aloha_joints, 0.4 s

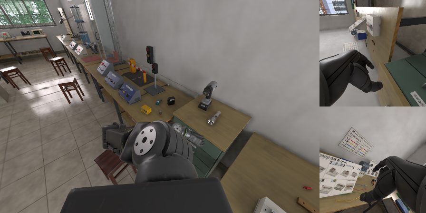R joints 73 69 -71 119 32 -57 64, 581 -272 1244, 47 0 -88, 88 0 47, 42, tips 13 2 104, 13 77 105, 5 37 63, -8 34 56, -18 33 50. L joints -50 32 34 111 93 -27 -119, 318 478 971, 63 46 -63, -59 80 0, 24, tips 12 -14 104, 12 -65 105, 6 -37 62, -8 -34 55, -18 -33 50. Torso joints 897. Base. Head 86 40. Camera 54 88 1577, 5 76 -64, 100 -7 0
[-0.876, 0.565, 0.586, 1.939, 1.631, -0.465, -2.074, 0.30, 0.012, -0.014, 0.104, 0.012, -0.065, 0.105, 0.006, -0.037, 0.062, -0.008, -0.034, 0.055, -0.018, -0.033, 0.050, 1.281, 1.204, -1.242, 2.080, 0.555, -0.989, 1.116, 0.52, 0.013, 0.002, 0.104, 0.013, 0.077, 0.105, 0.005, 0.037, 0.063, -0.008, 0.034, 0.056, -0.018, 0.033, 0.050, 0.897, 0.000, 0.000, 0.000, 1.501, 0.697]

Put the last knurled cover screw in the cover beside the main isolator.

[-0.877, 0.568, 0.583, 1.943, 1.621, -0.460, -2.063, 0.30, 0.012, -0.014, 0.104, 0.012, -0.065, 0.105, 0.006, -0.037, 0.062, -0.008, -0.034, 0.055, -0.018, -0.033, 0.050, 1.280, 1.205, -1.242, 2.074, 0.558, -0.983, 1.114, 0.52, 0.013, 0.003, 0.105, 0.013, 0.077, 0.105, 0.005, 0.037, 0.063, -0.008, 0.034, 0.056, -0.018, 0.033, 0.051, 0.897, -0.016, 0.021, -0.029, 1.499, 0.697]
